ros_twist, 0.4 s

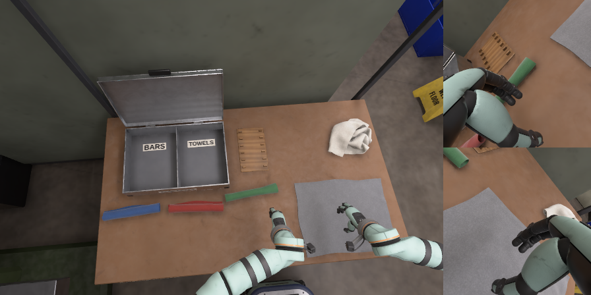R 530 -116 963, -14 0 -99, 99 1 -14, 50, tips 12 8 104, 18 71 105, 4 71 105. L 534 124 962, -13 0 -99, -99 -1 13, 50, tips 13 -8 105, 18 -71 106, 3 -71 105. Base. Camera 497 321 1891, 34 -3 -94, -8 -100 0

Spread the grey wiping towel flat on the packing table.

right_twist: {linear: {x: 0.000, y: -0.002, z: -0.001}, angular: {x: 0.00, y: 0.00, z: 0.00}}
right_gripper: {position: 0.050}
right_thumb: {thumb_x: 0.000, thumb_y: 0.000, thumb_z: 0.000}
right_index: {index_x: 0.000, index_y: 0.000, index_z: 0.000}
right_middle: {middle_x: 0.000, middle_y: 0.000, middle_z: 0.000}
left_twist: {linear: {x: 0.001, y: -0.003, z: 0.000}, angular: {x: 0.00, y: 0.00, z: 0.00}}
left_gripper: {position: 0.050}
left_thumb: {thumb_x: 0.000, thumb_y: 0.000, thumb_z: 0.000}
left_index: {index_x: 0.000, index_y: 0.000, index_z: 0.000}
left_middle: {middle_x: 0.000, middle_y: 0.000, middle_z: 0.000}
cmd_vel: {linear: {x: 0.009, y: -0.166}, angular: {z: 0.007}}
